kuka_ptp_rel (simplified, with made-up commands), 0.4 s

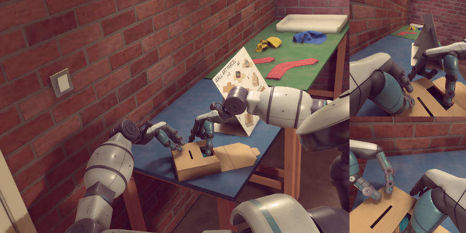R joints 114 23 -77 82 73 -55 52, 870 136 56, -20 43 -88, 95 29 -8, 75, tips 21 -7 153, 21 123 155, 9 54 93. L joints 96 50 -52 82 106 -56 8, 868 219 79, -18 -64 -75, -93 35 -8, 10, tips 21 -43 153, 30 -73 154, 6 -73 155. Torso joints 286. Base. Camera -302 390 847, 87 -13 -47, -22 -97 -13

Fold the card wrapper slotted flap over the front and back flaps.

R: PTP_REL {A1 -0.45, A2 0.54, A3 -0.12, A4 1.84, A5 -1.07, A6 -0.25, A7 1.78}
R: GRIP(74.8)
L: PTP_REL {A1 -0.03, A2 -0.02, A3 0.02, A4 -0.10, A5 0.07, A6 -0.02, A7 -0.10}
L: GRIP(10.6)
